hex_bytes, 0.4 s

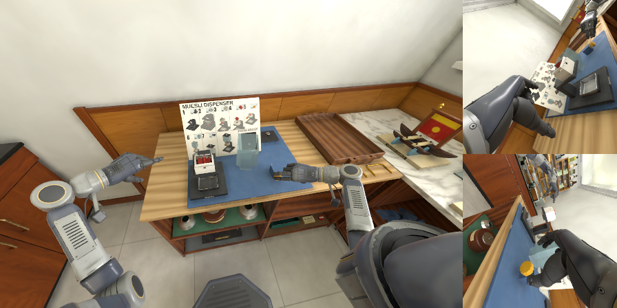R 234 566 411, -45 73 52, -89 -42 -18, 73, tips 15 3 124, 23 91 126, 6 91 125, -10 40 66, -21 39 59. L -297 443 356, 22 76 61, -70 56 -45, 69, tips 15 10 124, 15 -103 125, 6 -44 74, -10 -40 66, -21 -39 59. Base. Camera 654, 0 71 70, 100 0 0

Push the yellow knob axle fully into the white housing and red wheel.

7F978C963810811825A048018C580180072E801800726801800800800800800800800800800800800800492800800800800800800800800800800800800800800800800800800
